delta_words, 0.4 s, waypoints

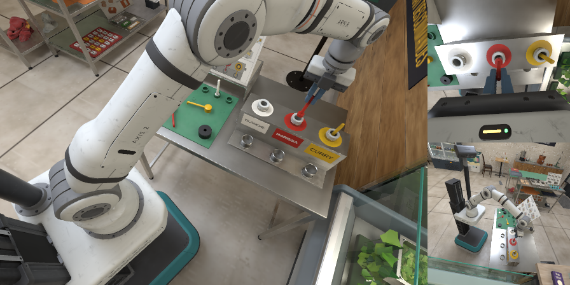R 337 440 439, 0 100 0, 89 0 -45, 8. Base. Camera 687, 7 85 52, 100 -9 0

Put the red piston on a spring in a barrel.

R left 2 down 6 tipaway 0 close 8 B500500500
